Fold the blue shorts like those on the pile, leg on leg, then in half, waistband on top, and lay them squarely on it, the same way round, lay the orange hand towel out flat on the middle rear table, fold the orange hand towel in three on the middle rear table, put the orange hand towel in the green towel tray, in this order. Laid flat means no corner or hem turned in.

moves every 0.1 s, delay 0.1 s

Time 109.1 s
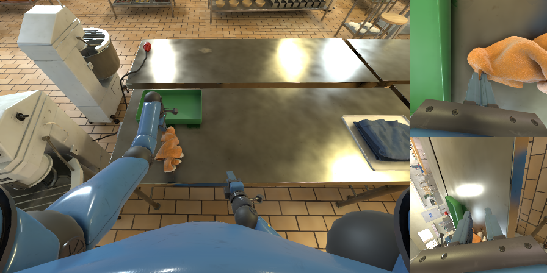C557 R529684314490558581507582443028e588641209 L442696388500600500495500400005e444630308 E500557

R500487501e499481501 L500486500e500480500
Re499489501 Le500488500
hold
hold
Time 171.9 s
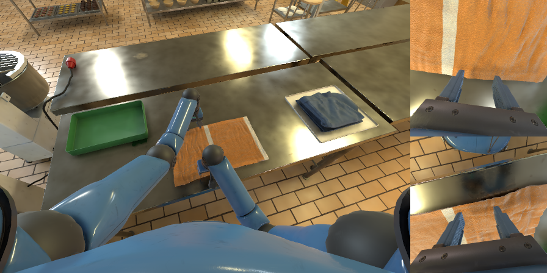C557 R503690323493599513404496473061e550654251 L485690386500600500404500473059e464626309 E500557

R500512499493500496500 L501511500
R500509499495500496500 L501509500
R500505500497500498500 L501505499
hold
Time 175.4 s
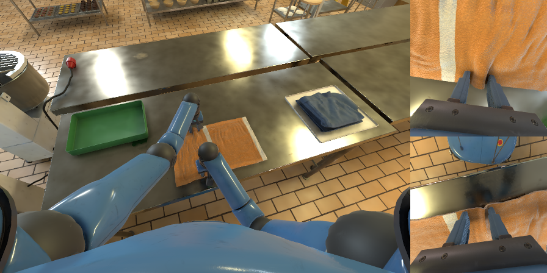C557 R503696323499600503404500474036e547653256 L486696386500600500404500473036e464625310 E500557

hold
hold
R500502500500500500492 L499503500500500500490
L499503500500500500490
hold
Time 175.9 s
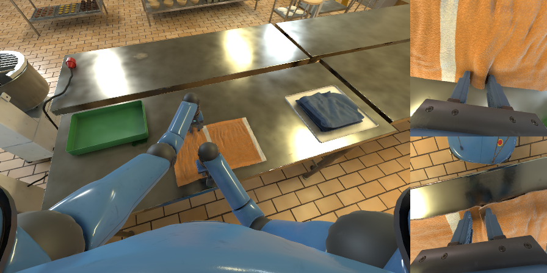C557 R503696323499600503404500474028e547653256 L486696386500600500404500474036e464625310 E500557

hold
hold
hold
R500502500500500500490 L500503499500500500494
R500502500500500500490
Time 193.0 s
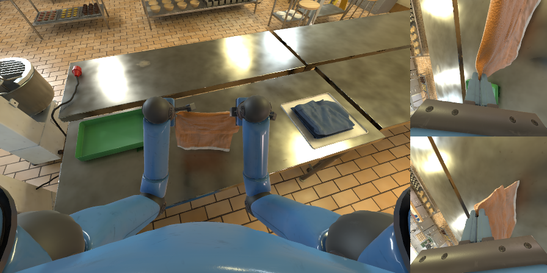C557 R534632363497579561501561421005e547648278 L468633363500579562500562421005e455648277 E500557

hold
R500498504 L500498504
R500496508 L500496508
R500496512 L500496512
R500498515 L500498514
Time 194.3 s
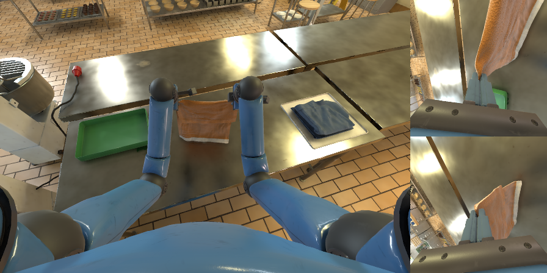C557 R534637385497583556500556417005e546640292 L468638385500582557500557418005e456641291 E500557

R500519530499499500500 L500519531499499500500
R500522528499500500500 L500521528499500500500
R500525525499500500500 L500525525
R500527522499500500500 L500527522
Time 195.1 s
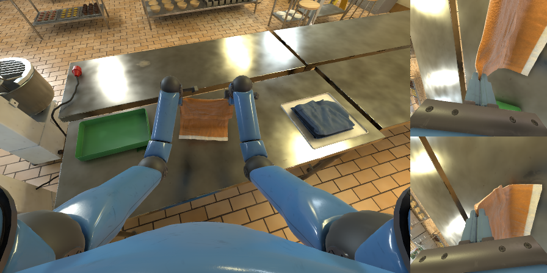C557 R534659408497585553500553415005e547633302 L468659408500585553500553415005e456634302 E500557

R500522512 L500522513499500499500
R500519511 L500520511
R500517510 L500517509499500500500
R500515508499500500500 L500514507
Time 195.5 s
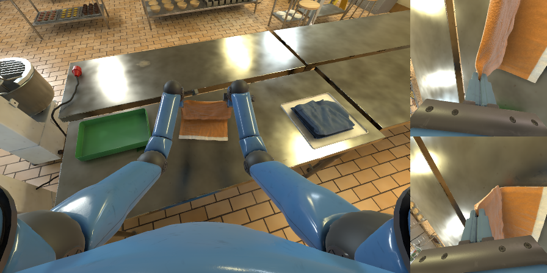C557 R534669414497585552500552415005e546630305 L468669415501585553500553415005e456631306 E500557

R500508504 L500508504
L500502501
hold
hold
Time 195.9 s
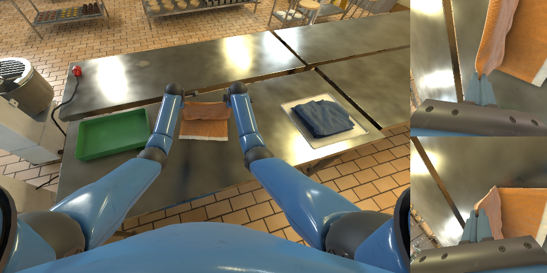C557 R534673417497586551500551414005e546629307 L468673417500585552500552415005e456629307 E500557

hold
hold
R500500501
hold
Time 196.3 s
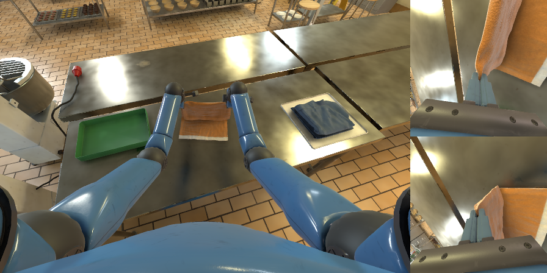C557 R534673417497586551500552414005e546629307 L468673417500585552500552415005e456629307 E500557

hold
hold
hold
hold
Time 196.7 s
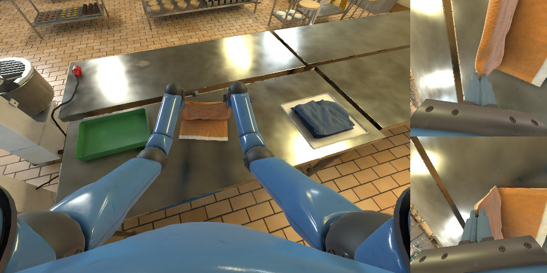C557 R534673417497586551500551414005e546628308 L468673417500585552500552415005e456629307 E500557

hold
hold
hold
hold
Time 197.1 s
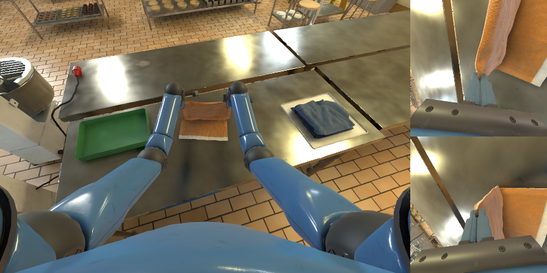C557 R534673417497586551500551414005e546628308 L468673417500585552500552415005e456629307 E500557

hold
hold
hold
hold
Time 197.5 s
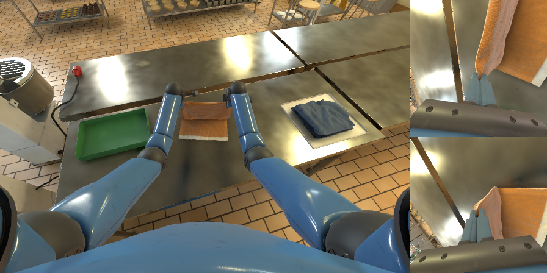C557 R534673417497586551500551414005e546628308 L468673417500585552500552415005e456629307 E500557

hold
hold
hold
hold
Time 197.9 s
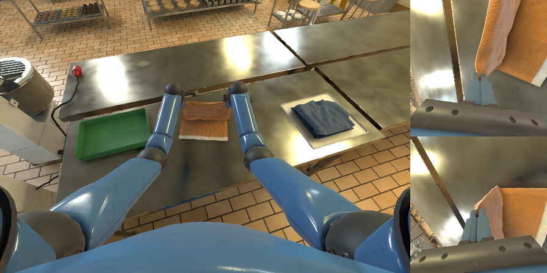C557 R534673417497586551500551414005e546628308 L468673417500585552500552415005e456629307 E500557

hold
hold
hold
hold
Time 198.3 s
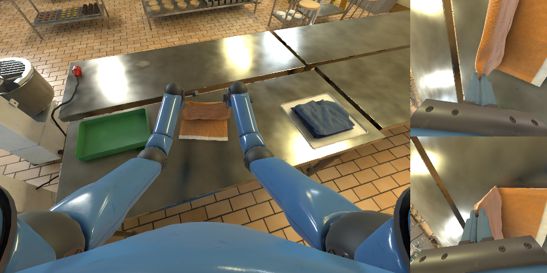C557 R534673417497586551500551414005e546628308 L468673417500585552500552415005e456629307 E500557

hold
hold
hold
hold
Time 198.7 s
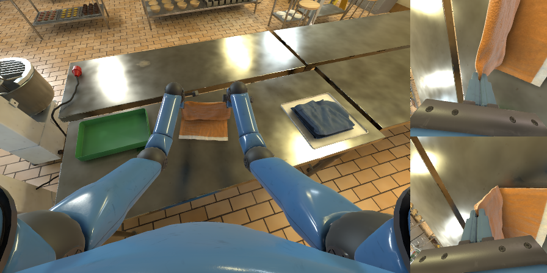C557 R534673417497586551500551414005e546628308 L468673417500585552500552415005e456629307 E500557

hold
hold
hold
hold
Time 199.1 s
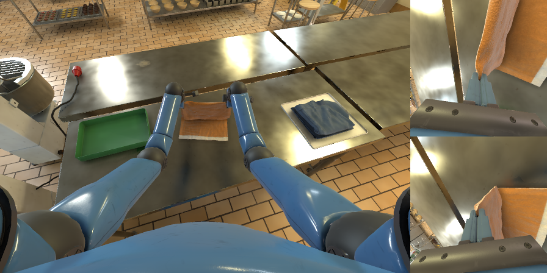C557 R534673417497586551500551414005e546628308 L468673417500585552500552415005e456629307 E500557

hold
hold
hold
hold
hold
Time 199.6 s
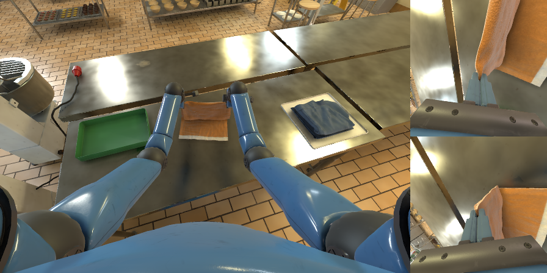C557 R534673417497586551500551414005e546628308 L468673417500585552500552415005e456629307 E500557

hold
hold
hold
R498503506 L498502507
R496506513 L496505515
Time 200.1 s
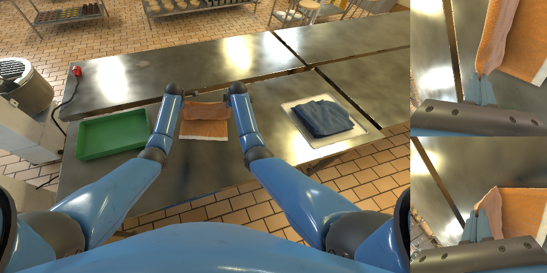C557 R534673417497586551500551414005e546628308 L468673417500585552500552415005e456629307 E500557

R496507512500501500500 L496507515499501500500
R497508507 L497509511
R498510502500501500500 L498510505500502500500
R499509498501502500500 L499510500501502500500
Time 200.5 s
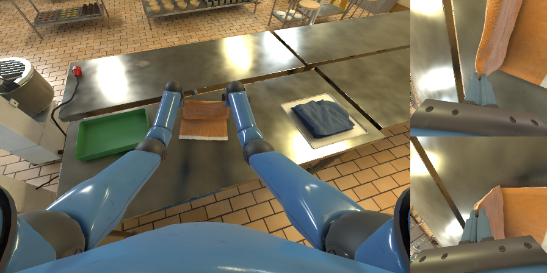C557 R533676421497586551499551414005e545624312 L467677422501586551499551414005e456623313 E500557

R499508494 L499509496502501500500
R498508491502501500500 L499507494503500500500
R498506487503500500500 L499505489503500500500
R499504483504500500500 L499504483504500499500
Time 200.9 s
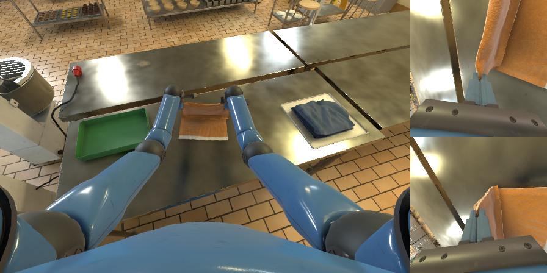C557 R532680420498585553497553415005e545626310 L466681422502584554497554416005e455625311 E500557

R500504480505500500500 L499504480505500499500
R500504479505500499500 L500505479505500500500
R500506480505500499500 L500506479505500500500
R500509481505500500500 L500508481505500500500
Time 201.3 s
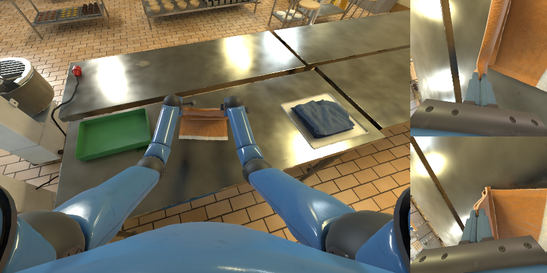C557 R532682412499581559498559419005e546636298 L466683414502581559498559419005e454635300 E500557

R500512482505500500500 L500511482505500500500
R500512483505500500500 L500512483505500500500
R500507489 L500508489
hold
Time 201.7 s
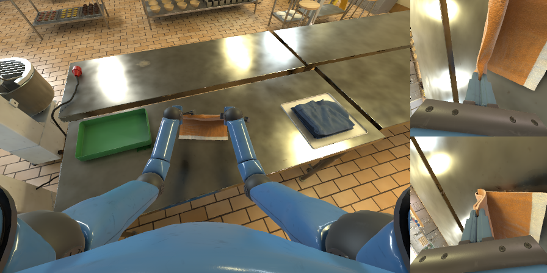C557 R532687404499577564498564423005e547643287 L466687406502576565498565424005e453643289 E500557

R500500500501500500500
hold
L500500500501500500500
hold
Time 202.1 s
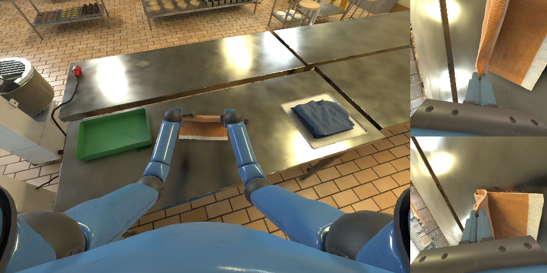C557 R532688403499576565498565424005e547644285 L466688405502576565497565424005e453643287 E500557

hold
hold
R500499500
hold
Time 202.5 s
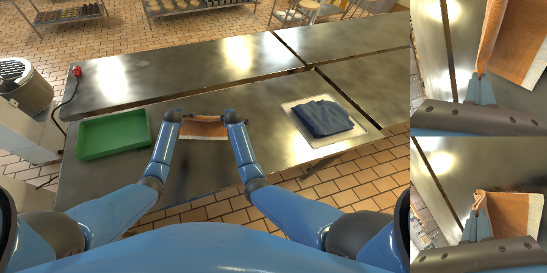C557 R532688403499576565498565424005e547644286 L466688405502575566497566425005e453644287 E500557

hold
hold
R500504495502500500500 L500504495502500500500
R500508489503500500500 L500508490503500500500
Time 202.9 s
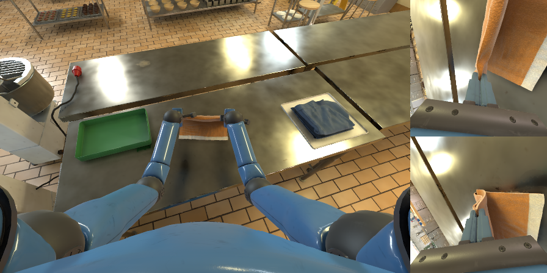C557 R532688403499575566498566425005e547644285 L466688405502575566497566425005e453644287 E500557

R500511485505500500500 L500511485504500500500
R501513484505500500500 L500512484505500500500
R501515483505500499500 L501515483506500500500
R500517484506500499500 L501517484506500500500
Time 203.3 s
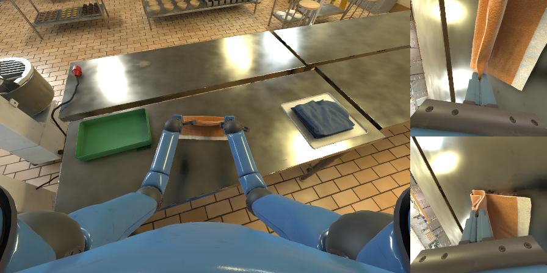C557 R532693397499571570498570429005e548648278 L466694399502571571497571429005e452647280 E500557

R500518485506500500500 L500518485506500499500
R500518486505500500500 L499518486505500499500
R500518487505500500500 L499518487505500500500
R500517488504500500500 L500517489504500500500
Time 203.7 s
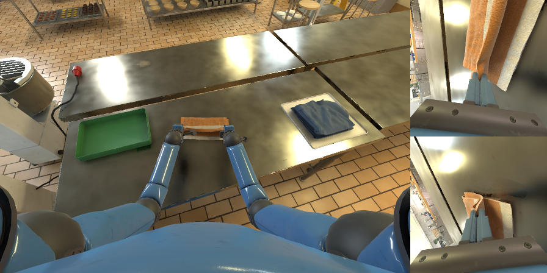C557 R532701390500565576498576435005e549651269 L466702392503565576498576435005e451650270 E500557

R500514491504500500500 L500514491503500500500
R500511494 L500511493503500500500
R500507496 L500506496
R500502498501500500500
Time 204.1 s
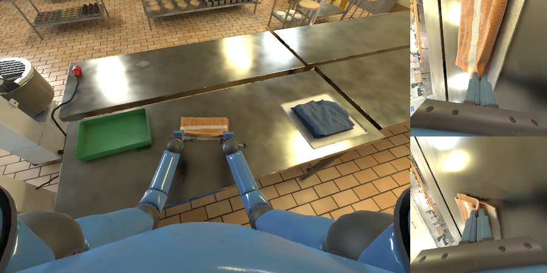C557 R532707386499562578498578438005e550652265 L466708388503561579498579439005e450652266 E500557

L500500500
hold
hold
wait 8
R500500497 L500500496
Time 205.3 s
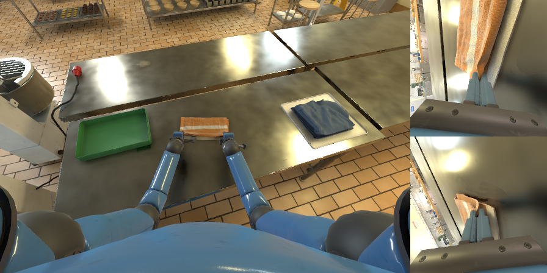C557 R532708386499562579498579438005e550652264 L466708388503561579498579439005e450652266 E500557

R500501493 L500501493
R500501492 L500501492
R500500492500500500516 L500500493500500500516
L500500495
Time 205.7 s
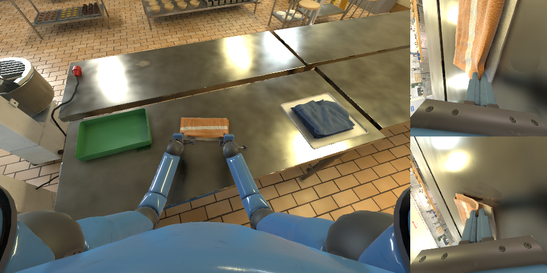C557 R532708384500562579498579438005e550652262 L466708386503561579498579439005e450652264 E500557

hold
R500500500
hold
hold
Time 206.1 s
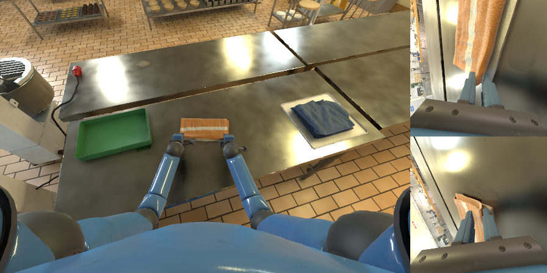C557 R532708383500562579498579438021e551653261 L466709385503562579498579438021e450652262 E500557

hold
hold
R500499484 L500498483
R500497469499500500504 L500497469500500500504
R500494471496500500500 L500493472497500500500
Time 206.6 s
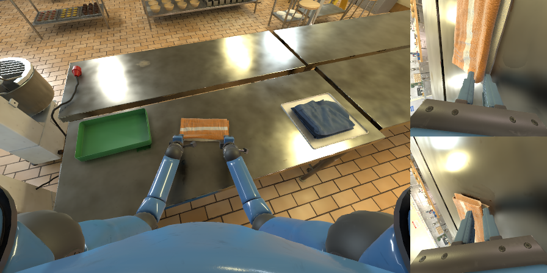C558 R532708377500562578498578438021e551653257 L466708379503562579498579438021e450653259 E500557

R500489483492500500512 L500488483492499501512
R501483494487501500500 L500482493487499502500
R501477500483501500508 L500477500483500502519
R499474502481501501500 L500474503481500501500
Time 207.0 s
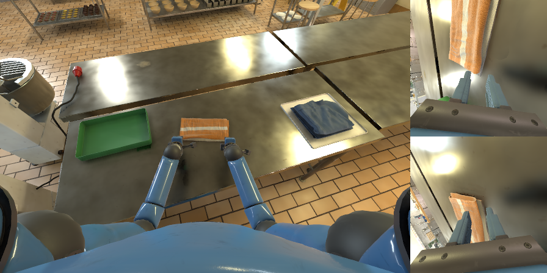C557 R532702372500573569497569427039e552654254 L466702374501572569497569428039e449654255 E500557

R499473502481501501505 L501473503480499501505
R499474504481500500500 L501473503481500501500
R498475505481500500504 L501474505482500500504
R498477507482500500500 L501476507482500500500
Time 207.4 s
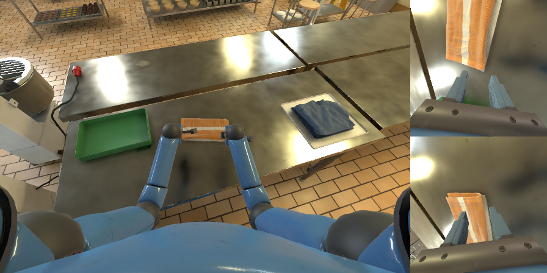C557 R531690372500589545496545411049e550651266 L466691374500589546496546411049e451651267 E500557

R497479509484500500503 L502479509484500500503
R497482510487500500500 L503483510486500500500
R497486509489500500500 L502486509489500500500
R499492504493500499500 L501491504494500500500
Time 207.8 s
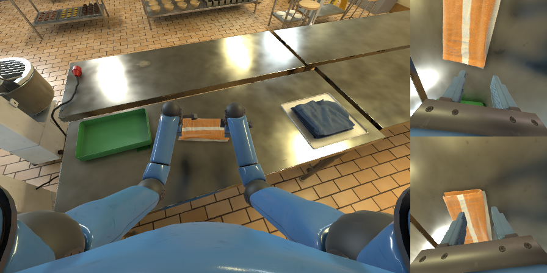C557 R530682376499597524496524403052e546645284 L468682378500597525496525403052e454644285 E500557

R500496500
L500499498
L500499499500500500500
hold
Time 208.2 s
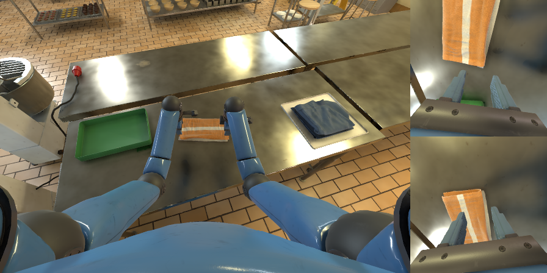C557 R530681377500598520497520402052e545642289 L468681379500598521496521402052e454642290 E500557

hold
hold
hold
hold
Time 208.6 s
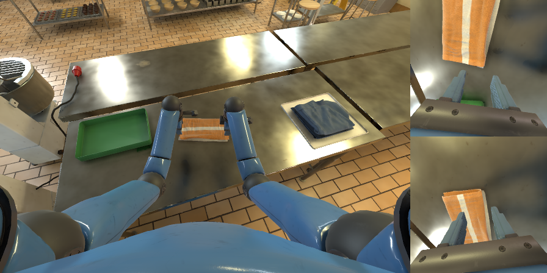C557 R530681377500598520497520402052e545642288 L468681379500598521496521402052e454642290 E500557

hold
hold
R500500500
hold
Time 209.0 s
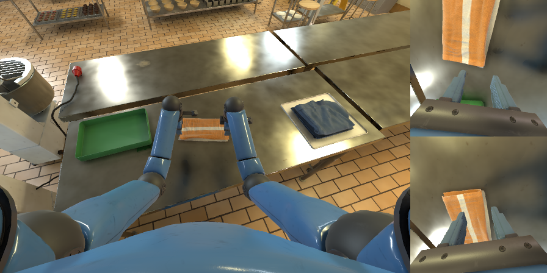C557 R530681377500598521497521402052e545642289 L468681379500598521496521402052e454642290 E500557

hold
hold
hold
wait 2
R500498506498500500503 L501498505498500500503
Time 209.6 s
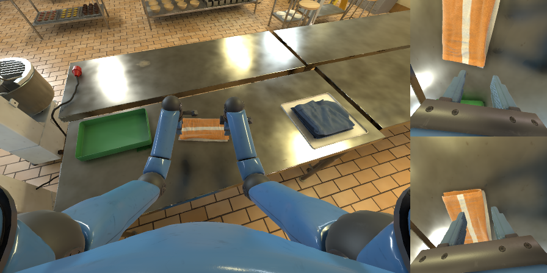C557 R530681377500598521497521402052e545642289 L468681379500598521496521402052e454642290 E500557

R500497512495500501505 L503496511495500500505
R501496518493500501500 L505496517493500500500
R501496521493500500508 L506496520492500500508
R501495521492500500500 L506495520492500500500
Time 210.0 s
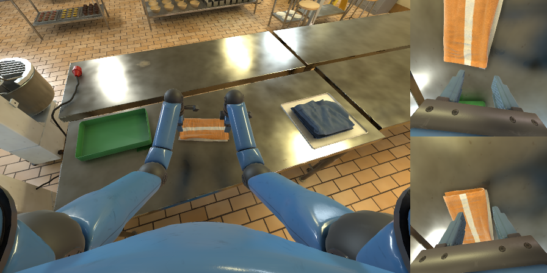C557 R530679383499599513497513401060e545638297 L469680385500599513496513401060e456637298 E500557

R501495519492501500500 L505494519492500500500
R500494516494501500500 L504494515493500500500
R500495513495500500500 L503495512495500500500
R500497507 L502497507497500500500
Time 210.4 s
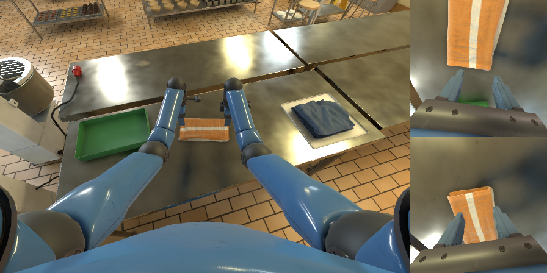C557 R530678391500600502496502400060e544626309 L471678392500600502496501400060e458625311 E500557

R500498502499500500503 L501498502499500500503
hold
hold
hold
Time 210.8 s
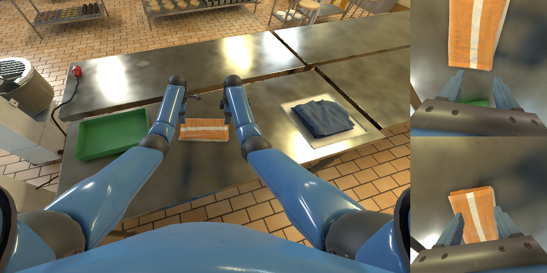C557 R530677392500600500496500400063e543622313 L472677393500600500496500400060e459621315 E500557

hold
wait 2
R500502499 L500502500
R500507499e500508499 L500507499e499508499
R500513500e500516499 L500513499e499516499
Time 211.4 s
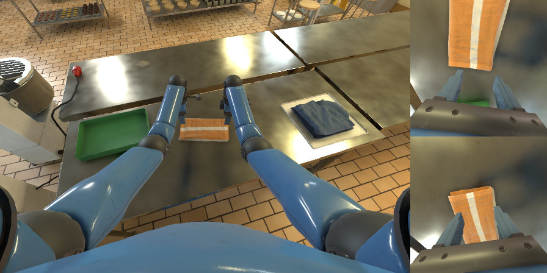C557 R530677392500600500496500400063e543622313 L472677393500600500496500400063e459621315 E500557

R500520500e500521500 L500520500e499521499
R500525501e500522499 L500524501e500522500
R500528500e500523499 L500527500e500522499
R500523500e500522499 L500524500e499522499
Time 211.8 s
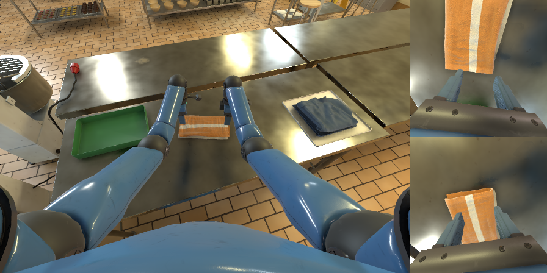C557 R530678392500600500496500400063e543622313 L472678393500600500496500400063e459621315 E500557

R500520499e500522499 L500521500e500522500
R500520499e500522499 L500520500e499522500
R500522499e500522499 L500522499e499522499
R500521500e500521500 L500520500e500522499
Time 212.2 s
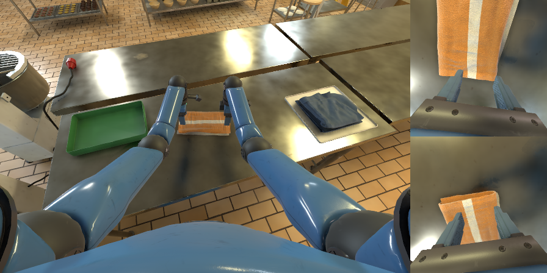C557 R530679392500600500496500400063e543622313 L472679393500600500496500400063e459621315 E500557

R500520500e500522500 L500520500e500522499
R500518500e500522500 L500518500e500522500
R500513500e500519500 L500513499e500519500
L500505500
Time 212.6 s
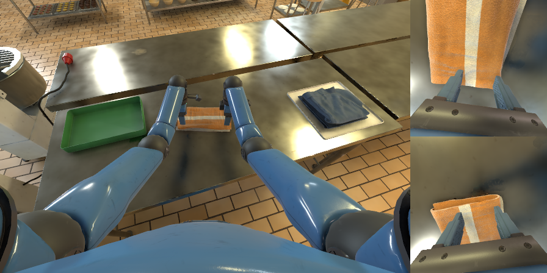C557 R530678392500600500496500400063e543622313 L472678393500600500496500400063e459621314 E500557

hold
hold
hold
hold
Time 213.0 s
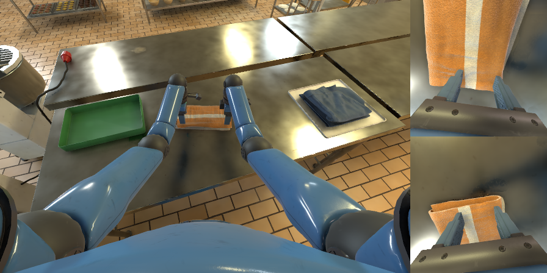C557 R530677392500600500496500400063e543622313 L472677394500600500496500400063e459621315 E500557

R500504500 L500504499
R500507499 L500507499500500499500
R500508499 L500508499
R500507499 L500507499
